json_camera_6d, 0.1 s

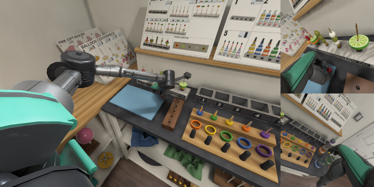R 403 92 198, 9 75 66, 65 -54 53, 96, tips 15 -12 123, 21 106 124, 4 106 125, -13 107 122, -28 104 102. L 130 17 706, 16 73 67, 29 61 -74, 8, tips 15 -30 124, 15 -62 125, 6 -44 73, -10 -40 65, -21 -39 59. Base. Head 41 35. Camera 515, -9 -75 -66
{"right": {"position": [0.403, 0.092, 0.198], "rotation": [-0.756, -0.379, 0.534, 0.649, -0.542, 0.534], "gripper": 0.096, "thumb": [0.015, -0.012, 0.123], "index": [0.021, 0.106, 0.124], "middle": [0.004, 0.106, 0.125], "ring": [-0.013, 0.107, 0.122], "little": [-0.028, 0.104, 0.102]}, "left": {"position": [0.130, 0.017, 0.706], "rotation": [0.942, -0.313, 0.118, 0.295, 0.611, -0.735], "gripper": 0.008, "thumb": [0.015, -0.030, 0.124], "index": [0.015, -0.062, 0.125], "middle": [0.006, -0.044, 0.073], "ring": [-0.010, -0.040, 0.065], "little": [-0.021, -0.039, 0.059]}, "base": [0.000, 0.000, 0.000], "head": [0.713, 0.617]}

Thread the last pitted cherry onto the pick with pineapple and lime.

{"right": {"position": [0.403, 0.092, 0.198], "rotation": [-0.756, -0.379, 0.534, 0.649, -0.542, 0.534], "gripper": 0.096, "thumb": [0.015, -0.012, 0.123], "index": [0.021, 0.106, 0.124], "middle": [0.004, 0.106, 0.125], "ring": [-0.013, 0.107, 0.122], "little": [-0.028, 0.104, 0.102]}, "left": {"position": [0.130, 0.017, 0.706], "rotation": [0.942, -0.313, 0.118, 0.295, 0.611, -0.735], "gripper": 0.000, "thumb": [0.016, -0.035, 0.123], "index": [0.016, -0.056, 0.125], "middle": [0.006, -0.044, 0.070], "ring": [-0.010, -0.040, 0.062], "little": [-0.021, -0.039, 0.056]}, "base": [0.000, 0.000, 0.000], "head": [0.712, 0.617]}
